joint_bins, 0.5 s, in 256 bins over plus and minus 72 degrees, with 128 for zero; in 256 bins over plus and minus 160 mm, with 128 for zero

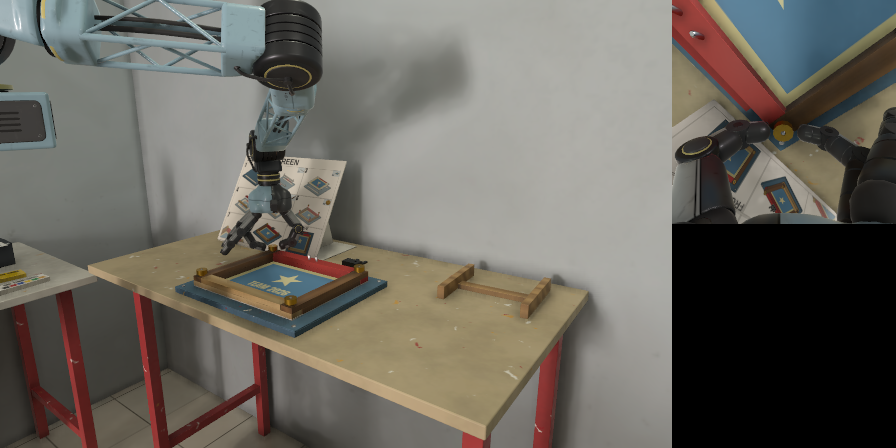R joints 24 92 65 102 82 -66 99, 645 232 48, 0 -1 -100, -94 33 0, 33, tips 0 -29 158, 30 125 157, 0 27 160, -30 124 157. Torso joints 779. Camera 168 -948 433, 48 84 -25, 86 -50 -2

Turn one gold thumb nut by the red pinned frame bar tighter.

128 128 128 128 128 128 128 39 128 132 128 128 128 128 128 125 129 128 128 128 128
